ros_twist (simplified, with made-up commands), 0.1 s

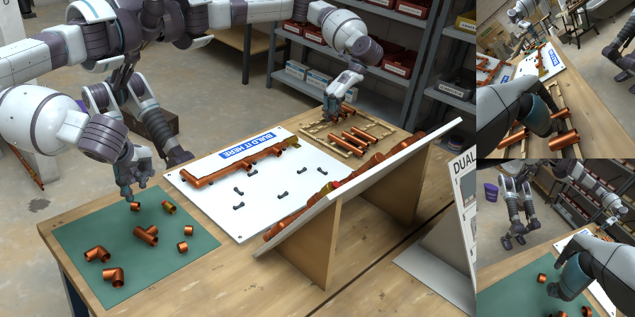R 659 -377 886, 0 0 -100, -44 90 0, 21, tips 21 29 153, 22 87 155, 9 54 92. L 659 417 831, 0 0 -100, -6 100 0, 5, tips 21 -41 153, 24 -77 155, 9 -56 79. Base. Camera 1481 -784 1607, -61 55 -57, 65 76 4

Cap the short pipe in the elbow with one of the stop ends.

right_twist: {linear: {x: 0.002, y: 0.011, z: -0.025}, angular: {x: 0.00, y: -0.02, z: 0.50}}
right_gripper: {position: 0.021}
right_thumb: {thumb_x: 0.000, thumb_y: 0.000, thumb_z: 0.000}
right_index: {index_x: 0.000, index_y: 0.000, index_z: 0.000}
right_middle: {middle_x: 0.000, middle_y: 0.000, middle_z: 0.000}
left_twist: {linear: {x: 0.000, y: 0.000, z: 0.000}, angular: {x: 0.00, y: 0.00, z: 0.00}}
left_gripper: {position: 0.000}
left_thumb: {thumb_x: 0.000, thumb_y: 0.000, thumb_z: 0.000}
left_index: {index_x: 0.000, index_y: 0.000, index_z: 0.000}
left_middle: {middle_x: 0.000, middle_y: 0.000, middle_z: 0.000}
cmd_vel: {linear: {x: 0.000, y: 0.000}, angular: {z: 0.00}}
